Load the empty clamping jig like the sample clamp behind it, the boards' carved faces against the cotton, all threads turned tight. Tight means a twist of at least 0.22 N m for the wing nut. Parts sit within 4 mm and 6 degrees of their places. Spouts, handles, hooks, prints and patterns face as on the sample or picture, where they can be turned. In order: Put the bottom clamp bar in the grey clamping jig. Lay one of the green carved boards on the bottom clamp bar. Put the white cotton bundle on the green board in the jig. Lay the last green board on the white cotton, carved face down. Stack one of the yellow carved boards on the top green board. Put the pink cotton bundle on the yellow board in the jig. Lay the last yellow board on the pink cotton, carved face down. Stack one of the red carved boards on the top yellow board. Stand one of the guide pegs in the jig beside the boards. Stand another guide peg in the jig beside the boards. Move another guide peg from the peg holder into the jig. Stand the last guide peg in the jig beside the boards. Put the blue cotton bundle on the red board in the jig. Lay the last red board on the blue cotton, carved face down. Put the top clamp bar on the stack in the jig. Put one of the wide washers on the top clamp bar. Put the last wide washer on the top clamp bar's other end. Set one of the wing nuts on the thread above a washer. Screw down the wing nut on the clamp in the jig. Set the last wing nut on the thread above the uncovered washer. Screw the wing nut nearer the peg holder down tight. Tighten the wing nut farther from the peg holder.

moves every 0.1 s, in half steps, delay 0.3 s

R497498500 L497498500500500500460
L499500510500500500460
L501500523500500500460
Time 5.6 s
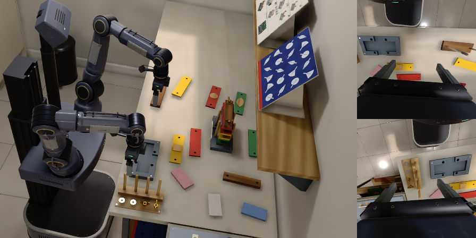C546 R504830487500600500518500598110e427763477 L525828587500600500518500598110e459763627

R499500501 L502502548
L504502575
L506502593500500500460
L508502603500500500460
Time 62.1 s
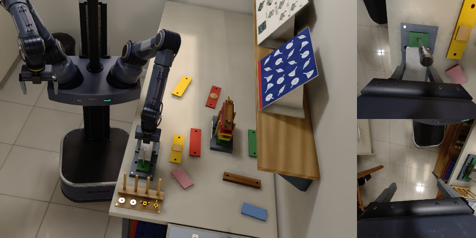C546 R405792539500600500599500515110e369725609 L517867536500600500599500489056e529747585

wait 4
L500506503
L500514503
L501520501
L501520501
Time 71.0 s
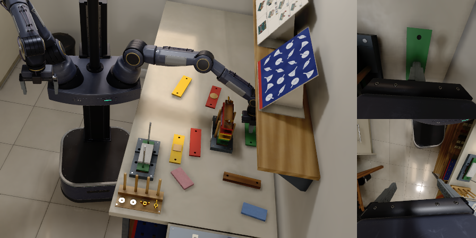C546 R405792539500600500599500515110e369725608 L653881595512599495599488491000e577795623

L485506563505500513500
L489506550505500510500
L493504529
L495504514
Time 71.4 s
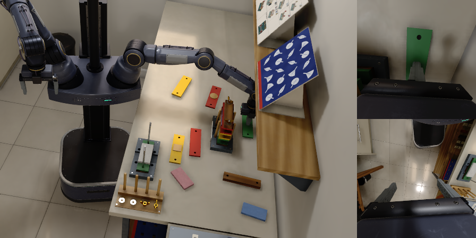C546 R405792539500600500599500515110e369725608 L651881609503600499600497491000e578795629

hold
hold
L496488504e498492511
L495472506500500500540e499480513
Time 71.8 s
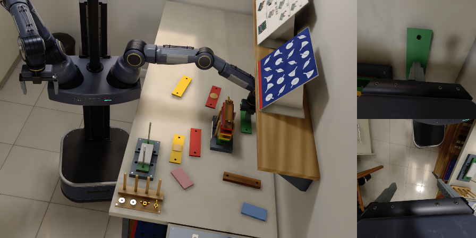C546 R405792539500600500599500515110e369725608 L651881613500600500600500491000e578796630

L499458507500500500540e496474507
L497460506500500500540
L499472504500500500540
L497488503500500500540
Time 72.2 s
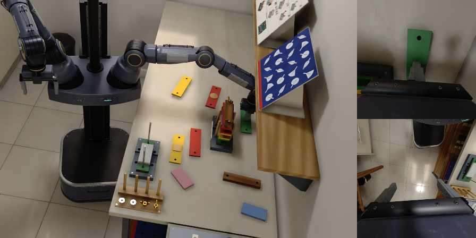C546 R405792539500600500599500515110e369726608 L650878614500600500600500491000e578793631

L499498501500500500540
L499498501500500500536
hold
hold
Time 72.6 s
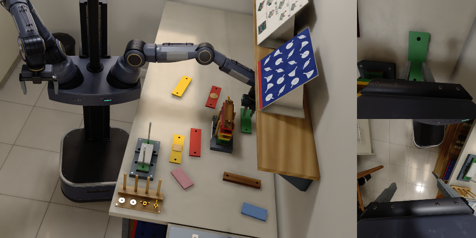C546 R405792539500600500599500515110e369726608 L650874615500600500600500491043e578791632

hold
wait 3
L497508500
L497520500
L499534501
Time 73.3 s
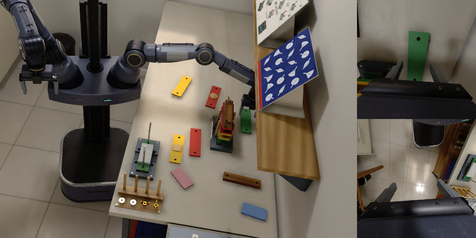C546 R405792539500600500599500515110e369726608 L651874615500600500600500491072e578791631

L499538501
L497536503
L499524501
L499512501
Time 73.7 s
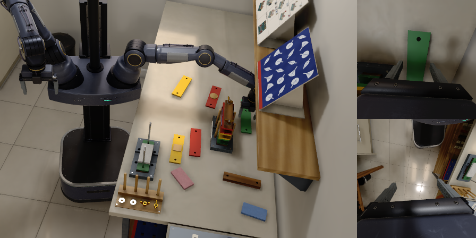C546 R405792539500600500599500515110e369726608 L650880615500600500600500491072e578796631

hold
hold
L497498503500500500468
hold
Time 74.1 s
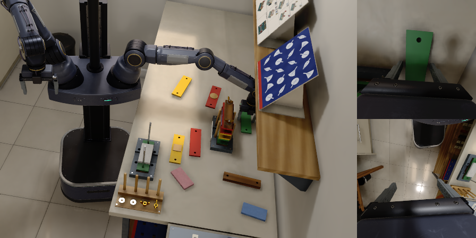C546 R405792539500600500599500515110e369726608 L651884615500600500600500491072e579798631

hold
L497498500
hold
hold
hold
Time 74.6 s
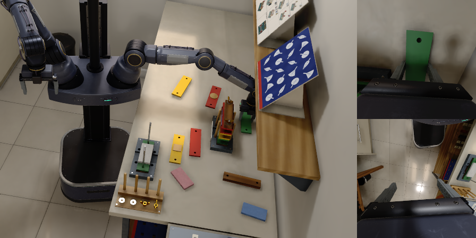C546 R405792539500600500599500515110e369726608 L651884615500600500600500491055e579798631

hold
L499482501
L499462501
L499438501
L496424504
L495426512
L490444523
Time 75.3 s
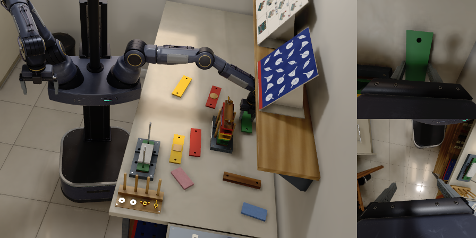C546 R405792539500600500599500515110e369726608 L651879615500600500600500491055e578794631

L482466543
L473486565
L465496574
L457498572
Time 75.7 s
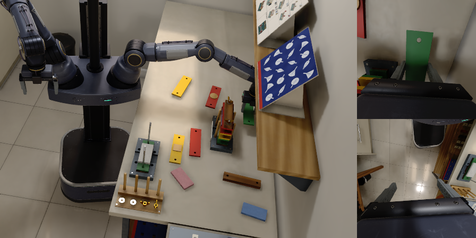C546 R405792539500600500599500515110e369726608 L649867618500600500600500491055e576783635

L449496564
L441498557
L432498544
L426496530
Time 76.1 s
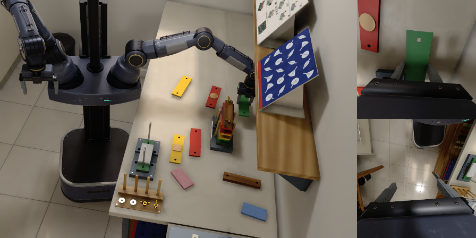C546 R405792539500600500599500515110e369726608 L642866632500600500600500491055e572771644

L421488514e461440518
L425474501
L445442495
L461410492499500501500
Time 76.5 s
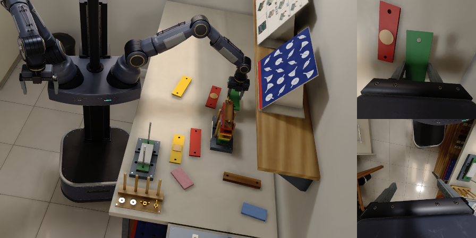C546 R405792539500600500599500515110e369726608 L628866640500600500600500491055e564759649

L471390490
L474388490
L476390491
L473402488
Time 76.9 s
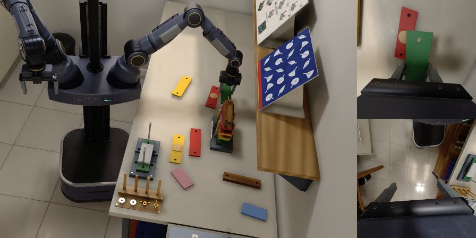C546 R405792539500600500599500515110e369725608 L618853638500600500600500491055e554746648

L455440475
L436470460500502500500
L424490441
L419496422
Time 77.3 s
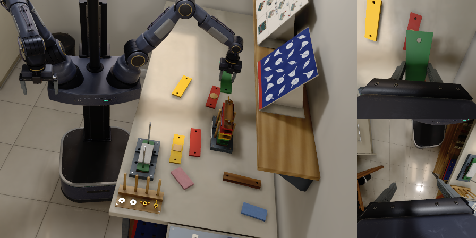C546 R405792539500600500599500515110e369725608 L613832636500600500600500491055e542736645

L427498411
L440498403
L449498396
L454498397500502500500
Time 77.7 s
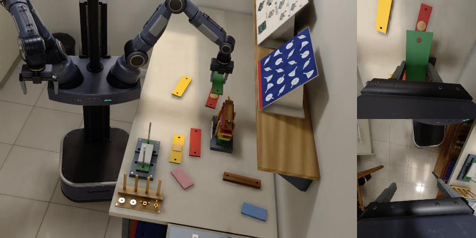C546 R405792539500600500599500515110e369725608 L597830622500600500600500490055e533730642

L451498394
L449498396
L444498399
L438498402e528516485
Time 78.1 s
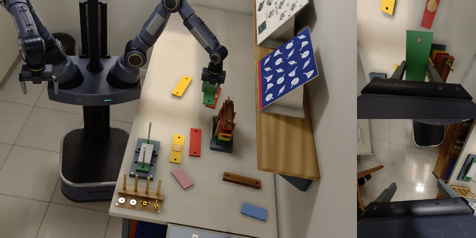C546 R405792539500600500599500515110e369725608 L587830601500600500599500489055e534730639

L433498408
L429498412499500501500
L422498414
L416498420
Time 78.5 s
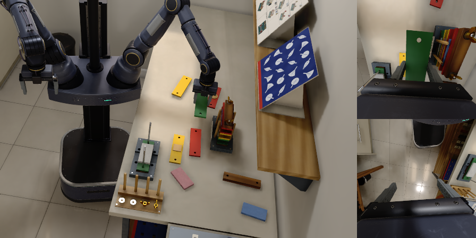C546 R405792539500600500599500515110e369726608 L575830579500600501599500489055e539733636

L411498426
L407498430
L403496434500502500500
L401498439
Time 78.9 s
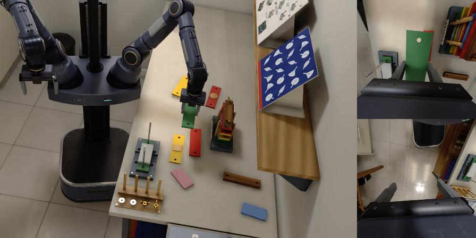C546 R405792539500600500599500515110e369725608 L559830562500600500599500489055e543736628

L397498443
L399498447e502520442
L400498449
L409500454
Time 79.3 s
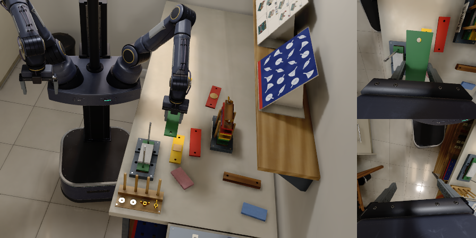C546 R405792539500600500599500515110e369725608 L539830548500600501599500488055e544739617

L435508467
L465518484
L486522495
L497518500
